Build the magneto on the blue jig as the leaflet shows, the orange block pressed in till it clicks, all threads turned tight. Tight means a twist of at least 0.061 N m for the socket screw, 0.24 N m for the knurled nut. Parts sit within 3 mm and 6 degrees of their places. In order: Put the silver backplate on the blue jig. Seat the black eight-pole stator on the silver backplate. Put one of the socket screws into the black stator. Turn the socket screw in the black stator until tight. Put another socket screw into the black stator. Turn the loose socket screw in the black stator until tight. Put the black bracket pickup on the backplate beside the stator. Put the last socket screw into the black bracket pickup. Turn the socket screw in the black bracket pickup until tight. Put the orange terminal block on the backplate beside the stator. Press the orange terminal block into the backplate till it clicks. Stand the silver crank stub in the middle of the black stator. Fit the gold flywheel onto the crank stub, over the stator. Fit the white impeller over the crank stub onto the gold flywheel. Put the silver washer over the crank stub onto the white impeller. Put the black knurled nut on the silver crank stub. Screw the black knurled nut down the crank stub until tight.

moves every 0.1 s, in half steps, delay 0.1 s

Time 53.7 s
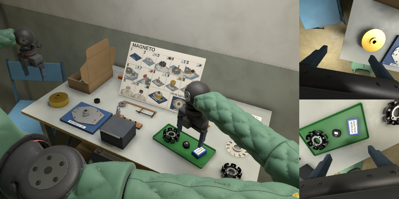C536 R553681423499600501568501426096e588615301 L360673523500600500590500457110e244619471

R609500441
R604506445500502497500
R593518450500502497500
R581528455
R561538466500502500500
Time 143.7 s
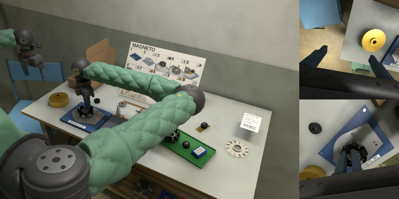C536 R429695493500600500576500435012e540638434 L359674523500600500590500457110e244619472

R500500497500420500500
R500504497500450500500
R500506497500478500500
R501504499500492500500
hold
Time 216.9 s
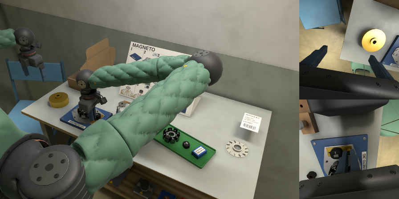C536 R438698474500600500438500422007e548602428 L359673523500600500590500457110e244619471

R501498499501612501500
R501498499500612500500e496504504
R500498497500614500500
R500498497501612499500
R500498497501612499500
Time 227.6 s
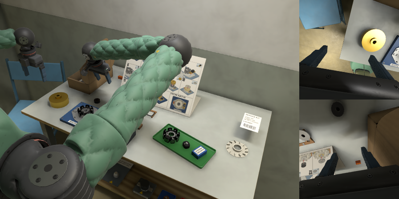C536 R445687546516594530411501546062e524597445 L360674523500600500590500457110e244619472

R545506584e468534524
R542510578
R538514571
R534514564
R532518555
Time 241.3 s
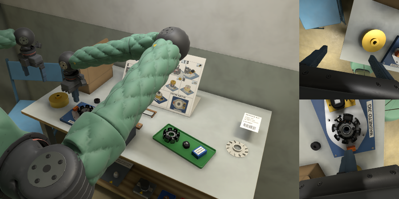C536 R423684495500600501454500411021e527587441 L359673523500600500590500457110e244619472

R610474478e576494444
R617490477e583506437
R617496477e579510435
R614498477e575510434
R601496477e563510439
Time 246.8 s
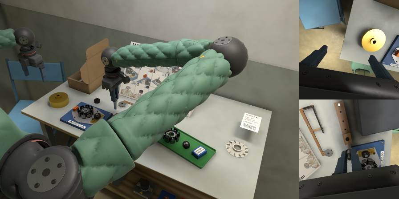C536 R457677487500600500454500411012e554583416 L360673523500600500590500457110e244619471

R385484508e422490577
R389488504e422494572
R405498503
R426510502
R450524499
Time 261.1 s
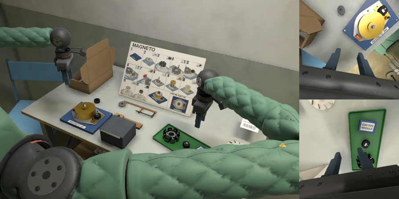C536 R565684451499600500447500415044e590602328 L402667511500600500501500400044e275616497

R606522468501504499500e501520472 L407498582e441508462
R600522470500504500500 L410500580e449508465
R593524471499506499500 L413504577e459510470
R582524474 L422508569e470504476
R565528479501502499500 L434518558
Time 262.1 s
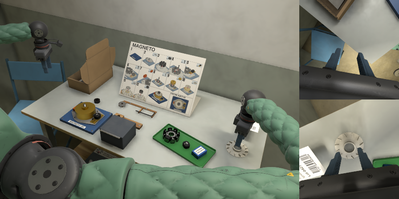C536 R602698440500600500443500418044e590609318 L369673541500600500501500400044e256619483

hold
hold
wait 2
R494496500
hold
hold
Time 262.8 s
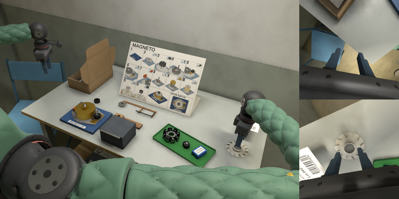C536 R601697441500600500443500418044e590609318 L369673541500600500502500400044e256619483

hold
R499508499
R499522499
R499534499
R499536499
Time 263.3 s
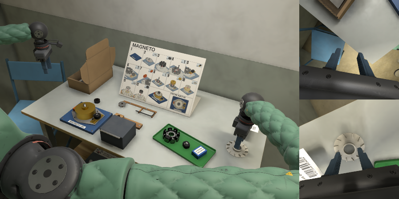C536 R601702441500600500443500418044e590610319 L369673541500600500502500400044e256619483

R497530500
R497516500500500500500
R499506499
hold
hold
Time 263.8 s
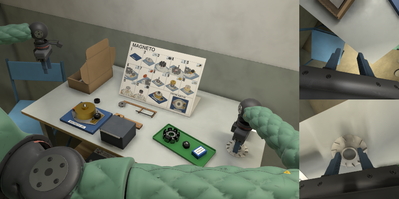C536 R601707441500600500443500418044e591612320 L369673541500600500501500400044e256619483

hold
R499496499500500500460
R499496499500500500460
R499496499500500500460
R499496499500500500490
R499490499500500500490
R497482500500500500490
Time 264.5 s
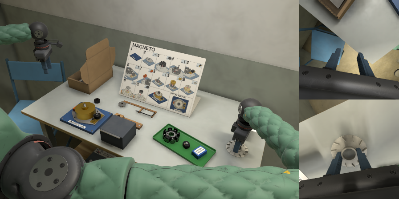C536 R601707441500600500443500418038e591612320 L369673541500600500502500400044e256619483

R496464498e500486508
R497444497e499482501
R499432499e499484499
R499434499e500488506
R499444499e500486508
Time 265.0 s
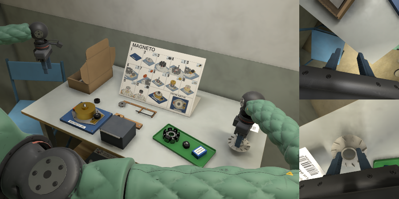C536 R601693441500600500443500418038e590608317 L369673541500600500502500400044e256619483

R499462499
R499476499
hold
R499496499
hold
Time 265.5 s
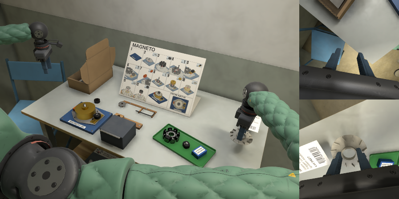C536 R601688441500600500443500418038e590607317 L369673541500600500501500400044e256619483

hold
R484496504
R464494508
R434492517
R407492523500498500500e502488541
R387490531e502484550
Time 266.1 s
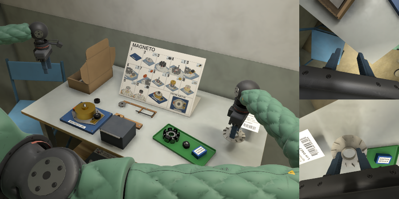C536 R589688444500600500443500418038e590606320 L369673541500600500502500400044e256619483

R378488533e500478559
R373490533e500480565
R375488533e498478572
R375490533500498500500e497478579
R377492531e494480585
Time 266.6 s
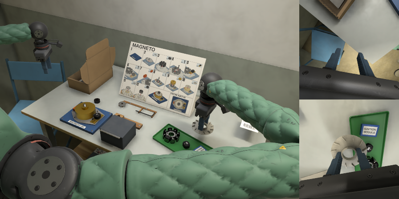C536 R556685453501600500444500417038e590600335 L369673541500600500502500400044e256619483

R378490533e490478590
R375490533501498501500e486478597
R374488534e481478601
R377490531e476482607
R375490533e471480611
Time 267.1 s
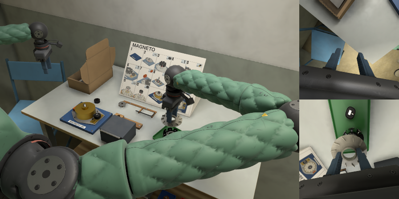C536 R519683463501600500445500417038e586594358 L369673541500600500502500400044e256619483

R381490533501498501500e466482610
R378490533e460484613
R378490530e453484614
R375490533
R380490532500498500500
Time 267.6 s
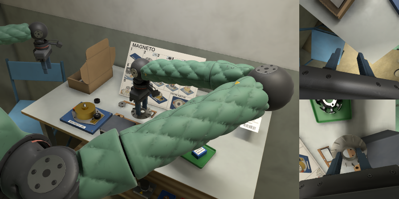C536 R489682472500600500445500416038e575588387 L369673542500600500501500400044e256619483

R377490531e436490613
R378488533e430492610
R380490532e428496604
R381490530500498503500e421496600
R381492530
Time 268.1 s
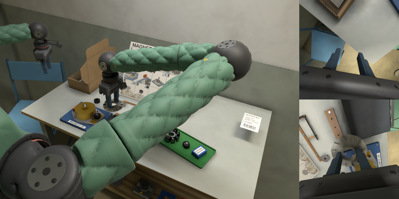C536 R453679482500600499447500415038e555584415 L369673542500600500502500400044e256619483

R390494528
R398500525
R411504522
R434510517503498500500e443512553
R453516511e456516541
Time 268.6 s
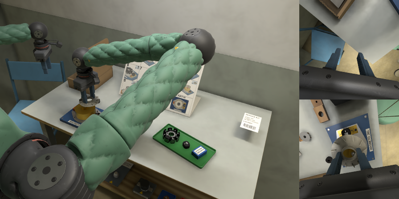C536 R429681489500600500448500415038e537585433 L369673542500600500501500400044e256619484

R471518504e472520529
R489516500e484520518
hold
R501500499
R501496499500500500500
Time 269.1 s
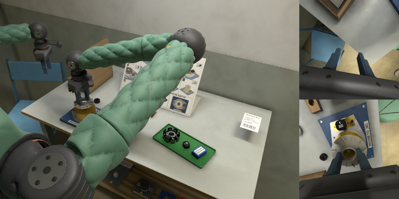C536 R426685489500600500448500415038e533587436 L369673541500600500501500400044e256619484

hold
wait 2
R503498497
R504498496
hold
hold
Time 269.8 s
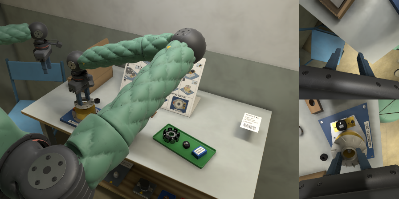C536 R427685489500600500448500415038e534587436 L369673541500600500502500400044e256619484

hold
R500504497
R500512497
R502518496
R502522496
R500522497
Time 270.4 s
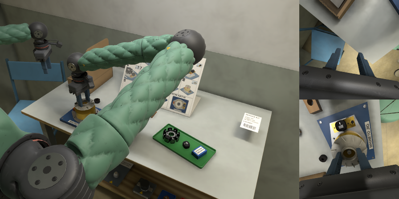C536 R427689489500600500448500415038e533589437 L369673542500600500502500400044e256619484

R500520497
R502516496
R500510497
hold
hold
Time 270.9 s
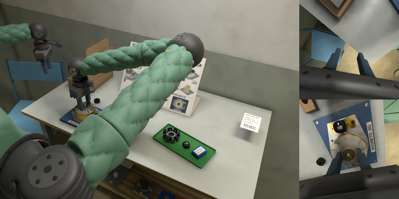C536 R427692489501600500448500415038e533591438 L369673541500600500502500400044e256619484

R501498499501500501510
R501498499501500501506
hold
hold
hold
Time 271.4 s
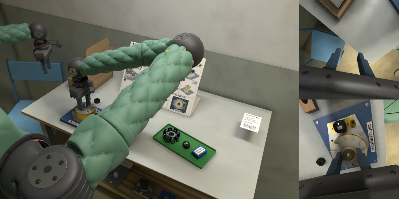C536 R427692489500600500448500415044e533591438 L369673541500600500502500400044e256619484

hold
hold
R500490497
R500480497
R500470497
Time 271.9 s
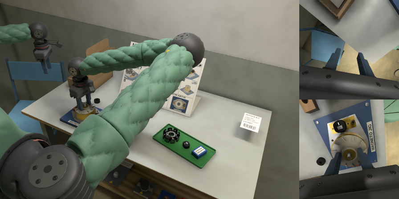C536 R427691489500600500448500415044e533591437 L369673541500600500502500400044e256619484

R500466497
R500472497
R502480496
hold
hold
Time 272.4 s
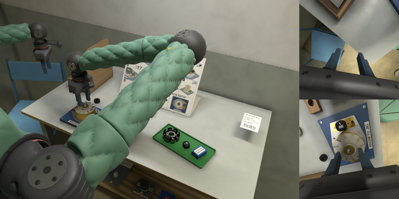C536 R427685489500600500448500415044e534588436 L369673541500600500502500400044e256619484

hold
R510496505500490500512e500506503
R522496512500476500500e507512499
R544496525500452500500e519520491
R562496535500430500500e528528486
R576494544500416500500e536532480
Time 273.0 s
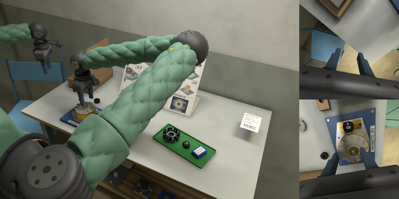C536 R435685494500600500478500402056e539590433 L369673541500600500501500400044e256619484

R579494547500412500500e530530483
R579498547500412500500
R579498547500410500500
R579502547501408499500
R576512544501414499500e516534494
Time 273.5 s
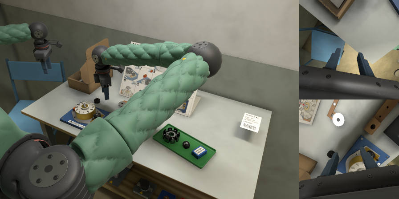C536 R456685508500600500557500418056e548597426 L369673541500600500502500400044e256619483

R569522540500422500500e510536499
R555534531500438500500e503540506
R535540520500458500500e498536507
R517532509501478499500e494530511
R506518500501492499500e492524512
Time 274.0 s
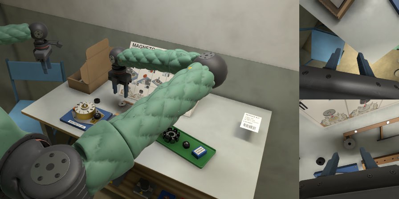C536 R468693515500600499589500454056e551604425 L369673541500600500501500400044e256619483

R501506499e494512508
hold
hold
R500496497
R500502497
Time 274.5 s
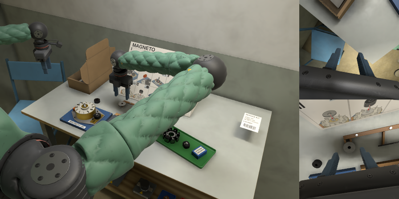C536 R469695516500600500589500455056e551604425 L369673541500600500501500400044e256619483

R500514497
R502528496500502500500
R500540494501504501500
R499542496
R500532497
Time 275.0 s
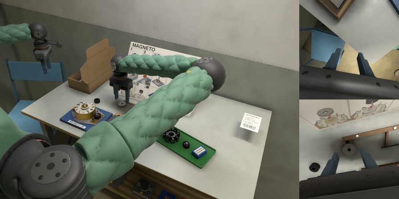C536 R468703515500600500589500454056e551609426 L369673541500600500502500400044e256619483

R500516497
R502506496
hold
hold
hold
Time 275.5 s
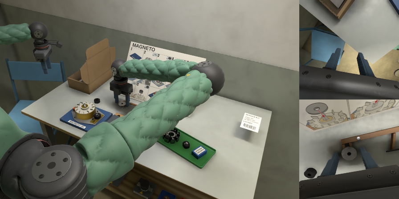C536 R468706515500600500589500454056e551611426 L369673541500600500502500400044e256619483

R500498497500500500460
R500496497500500500460
R500496497500500500460
R500496497500500500460
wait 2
R501494499
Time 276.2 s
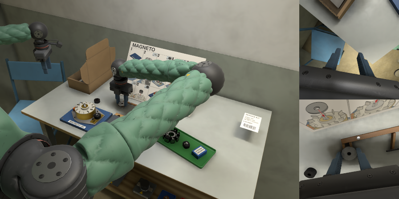C536 R468706515500600500589500454038e550611427 L369673541500600500501500400044e256619483

R501488499
R501474499
R500454497
R500440497
R500438497e494474503
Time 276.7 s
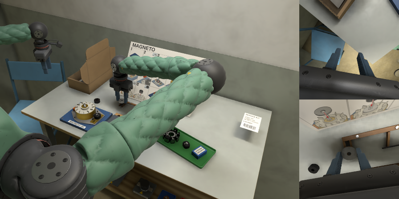C536 R468696515500600500589500454038e551607425 L369673541500600500502500400044e256619483

R500446497
R500462497
R500476497
R501488499
hold
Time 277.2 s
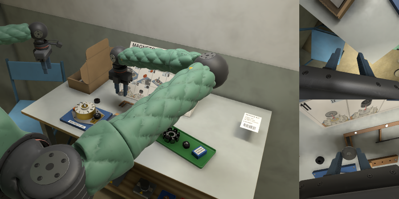C536 R468690515500600500589500454038e551602424 L369673542500600500502500400044e256619483

hold
R489494491
R475490482
R453484467
R434480455500498500500
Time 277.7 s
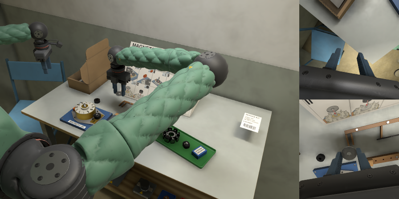C536 R461688511500600500589500454038e550601425 L369673541500600500502500400044e256619483

R419476447500496500500e468484527
R408474441
R408476441500498500500
R415480443500496500500
R423486449
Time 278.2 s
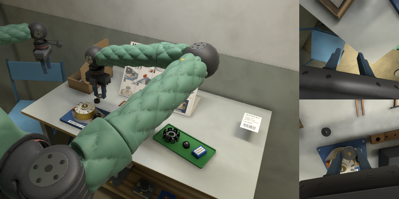C536 R440683497501600500590500456038e543595431 L369673541500600500502500400044e256619484

R434492455
R449502465499498501500e468504527
R463512474
R479514484
R492512491
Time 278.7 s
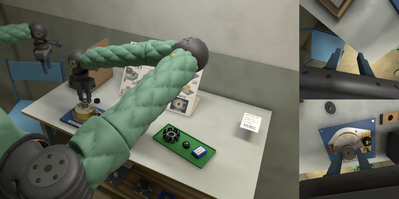C536 R427685489500600500591500458038e536595436 L369673542500600500501500400044e256619484

R500504497
hold
hold
R500498497
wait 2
R500502497
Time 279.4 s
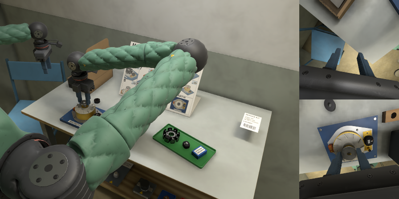C536 R427686489500600500591500458038e536596436 L369673541500600500502500400044e256619484

R499508496
R499516496
R500518497
R501514499
R501508499
